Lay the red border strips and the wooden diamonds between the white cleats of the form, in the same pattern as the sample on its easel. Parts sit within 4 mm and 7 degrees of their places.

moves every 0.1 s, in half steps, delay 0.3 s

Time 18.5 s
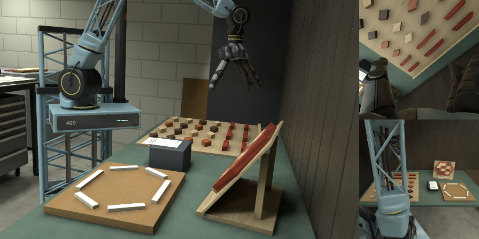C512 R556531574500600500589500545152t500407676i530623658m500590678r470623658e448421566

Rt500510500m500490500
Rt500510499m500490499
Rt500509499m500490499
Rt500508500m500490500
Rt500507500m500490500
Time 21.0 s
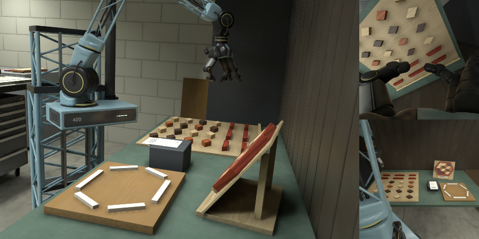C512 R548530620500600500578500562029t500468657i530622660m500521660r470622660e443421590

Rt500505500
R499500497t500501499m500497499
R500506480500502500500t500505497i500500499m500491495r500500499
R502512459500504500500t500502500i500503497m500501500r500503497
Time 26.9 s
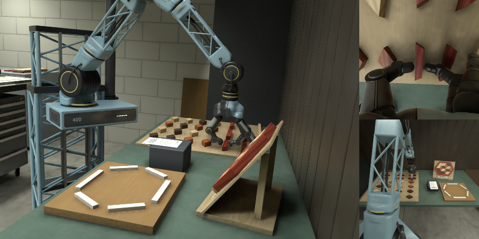C512 R550584539500600501597500477021t500477658i530618663m500521660r470618662e466438563

Rt500500499m500498499r500501499
Ri500497502m500496497r500498501
R500500500t500500498i500495504r500496503
Rt500503499i500495504m500496498r500496503
Ri500498501r500499501
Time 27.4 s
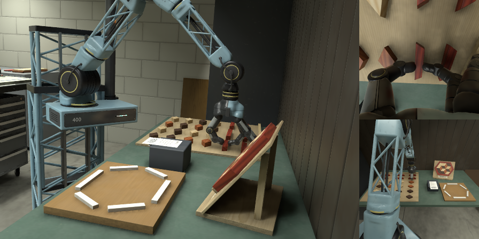C512 R550583539500600501597500477013t500481659i530624658m500517661r470622659e466438563

Rm500497500
Rt500502499i500502498r500502498
R500490500
R498472499i500504497
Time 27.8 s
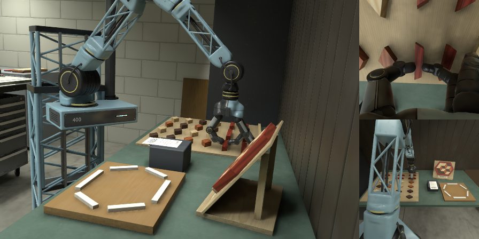C512 R550583539500600501597500477012t500480658i530614666m500516659r470613666e466438563

R491448487500508500500r500496503
R475426464499520502500
R459424441500536500500
R445440424500552500500
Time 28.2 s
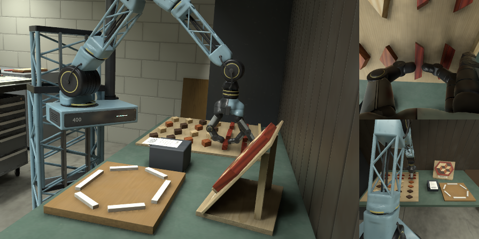C512 R550579539500600501597500476012t500481658i530610669m500516660r470615665e463436564

R439462414500564500500
R436476410499568502500
R434482410499568502500
R434486410500566500500e483492494
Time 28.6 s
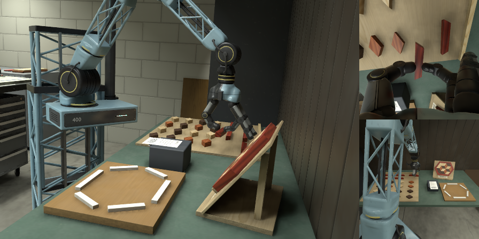C512 R542567528501600500589500454012t500481658i530611668m500516660r470611668e455430564

R433492407500566500500
R433496407500568500500
R433498407499568502500
R435498408499566502500
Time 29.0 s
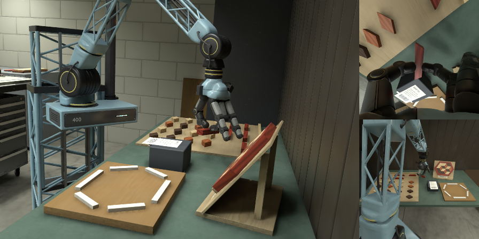C512 R528562509500600500556500417012t500481658i530611668m500516660r470611668e449427563

R437500409499566502500
R435502408498566499500
R435506408498566499500
R433506407499566502500
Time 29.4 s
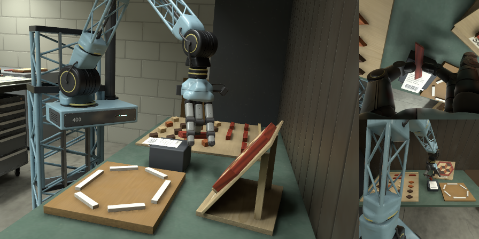C512 R512562487500600500503500400012t500481658i530611668m500516660r470611668e447428558

R435510408499564502500
R436514410498558499500
R441520417498544499500
R451526431499526502500
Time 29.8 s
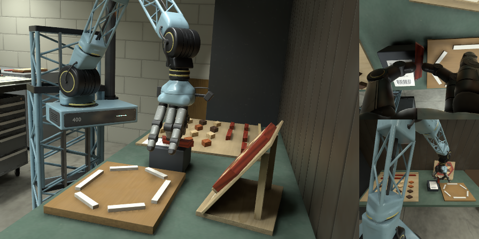C512 R500563471500600500461500408012t500481658i530611668m500516660r470611668e448430553

R467530453499514502500
R484530477
R494522493
hold
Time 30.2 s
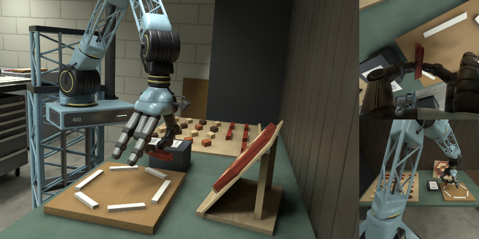C512 R487567454500600500433500426012t500481658i530611668m500516660r470611668e450435544

R501502503
hold
hold
hold
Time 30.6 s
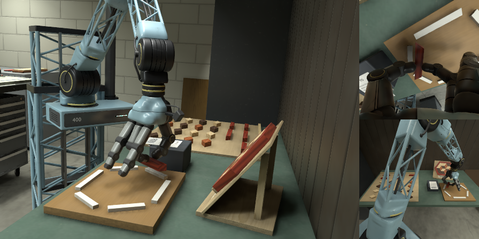C512 R485571450499600500431500428012t500481658i530611668m500516660r470611668e452437541

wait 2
R500502500
R499504502
R499508506
R499508506
R499508506
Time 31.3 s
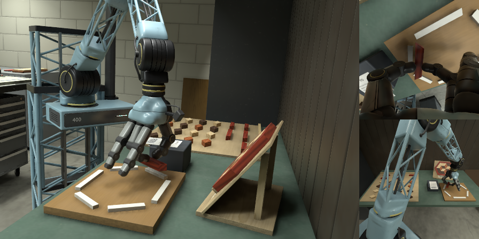C512 R485572451499600500431499428012t500481658i530611668m500516660r470611668e452437541

R499508506
R499508506m500496498r500500499
R499508506
R498508504r500499500
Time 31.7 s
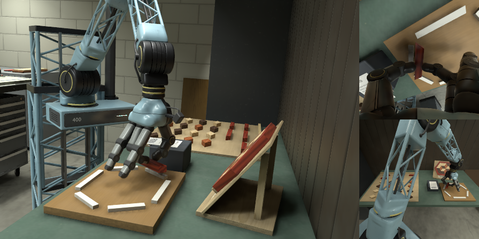C512 R485573452499600500431499428012t500481658i530611668m500516660r470611668e452437541

R499508502r500498501
R500508500
R500510500
R500510500
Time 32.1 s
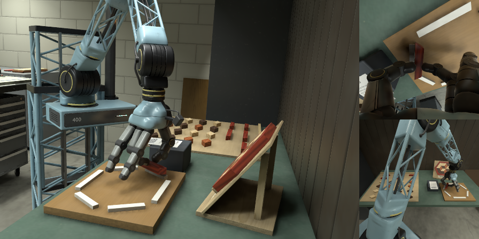C512 R485575453499600500431499428012t500481658i530611668m500516660r470610668e452437541

R500510500
R500508500
R498508499
R500508500
